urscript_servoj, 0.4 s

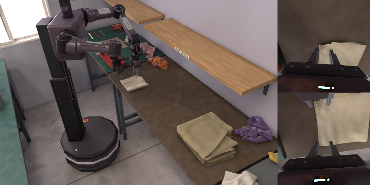R joints 81 -2 -113 96 -67 -21 160, 346 75 41, 15 4 -99, 46 -89 4, 38. L joints 88 31 -118 93 -59 -1 -1, 459 135 43, -3 -6 -100, 46 -89 4, 38. Torso joints 765. Base. Camera 649 -1664 1176, -8 80 -59, 100 5 -7
servoj([1.4055, -0.0382, -1.9725, 1.6764, -1.1763, -0.3651, 2.7978]) # right
rq_move(168) # right
servoj([1.5306, 0.5466, -2.0539, 1.6316, -1.0298, -0.0147, -0.0148]) # left
rq_move(167) # left
set_torso([0.765])
set_base([0.000, 0.000, 0.0000])

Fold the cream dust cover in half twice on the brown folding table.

servoj([1.3631, -0.0787, -1.9966, 1.5948, -1.1678, -0.3523, 2.7639]) # right
servoj([1.4865, 0.5525, -2.0700, 1.6077, -0.9833, -0.0421, -0.0402]) # left
set_base([0.000, 0.000, 0.0003])
